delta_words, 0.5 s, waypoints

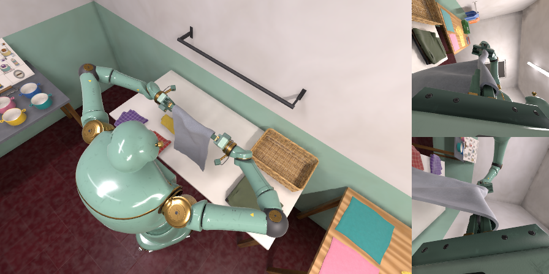R 47 793 502, -77 3 64, -29 -91 -30, 3. L -74 795 604, 77 4 -64, -23 -92 -33, 3. Base. Camera 1288, 5 86 51, 100 -6 0

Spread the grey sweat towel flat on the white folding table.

R right 20 down 25 away 25 tipnear 11 cw 1 tipleft 9 close 2 L right 20 down 25 away 20 tipnear 11 ccw 1 tipleft 9 close 3 B500500500
